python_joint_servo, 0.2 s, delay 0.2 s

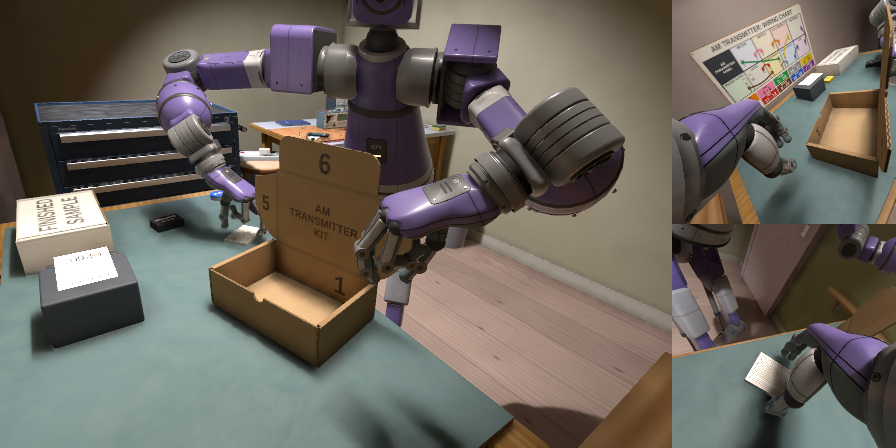R joints 27 87 -28 128 106 -50 -66, 294 -238 42, 0 0 -100, -1 100 0, 77, tips 15 1 125, 23 93 126, 6 93 126, -10 40 66. L joints 86 30 -29 69 86 -87 -38, 604 146 186, -7 -24 -97, -44 88 -18, 26, tips 15 -27 124, 24 -67 125, 6 -68 125, -10 -40 66. Torso joints 421. Base. Camera 1002 198 419, -87 -27 -41, -31 95 5
right.servo_j([0.480, 1.522, -0.486, 2.239, 1.847, -0.873, -1.157])
right.gripper.move(0.077)
right.move_thumb(0.015, 0.001, 0.125)
right.move_index(0.023, 0.093, 0.126)
right.move_middle(0.006, 0.093, 0.126)
right.move_ring(-0.010, 0.040, 0.066)
left.servo_j([1.504, 0.522, -0.513, 1.206, 1.494, -1.514, -0.670])
left.gripper.move(0.026)
left.move_thumb(0.015, -0.027, 0.124)
left.move_index(0.024, -0.067, 0.125)
left.move_middle(0.006, -0.068, 0.125)
left.move_ring(-0.010, -0.040, 0.066)
torso.move(0.421)
base.move(0.000, 0.000, 0.000)

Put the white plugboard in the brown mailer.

right.servo_j([0.467, 1.482, -0.503, 2.215, 1.804, -0.873, -1.165])
right.gripper.move(0.066)
right.move_thumb(0.015, 0.006, 0.125)
right.move_index(0.023, 0.088, 0.126)
right.move_middle(0.006, 0.085, 0.126)
left.servo_j([1.505, 0.521, -0.513, 1.205, 1.493, -1.514, -0.670])
